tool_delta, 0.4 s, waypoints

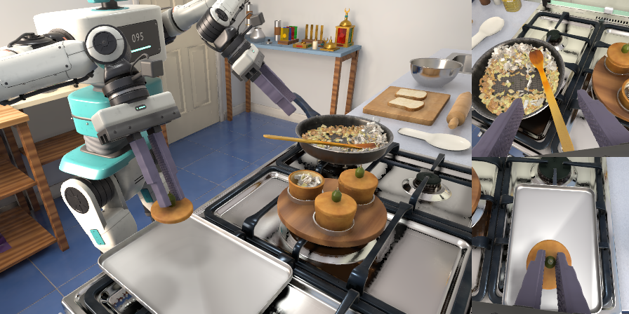R -120 325 477, 33 88 -34, -72 0 -70, 16. L 124 284 814, 70 71 -11, -15 0 -99, 80. Base. Camera 493, -1 47 88, 100 3 0

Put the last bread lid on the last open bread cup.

R536349520514500474499 L500500500 B500500500
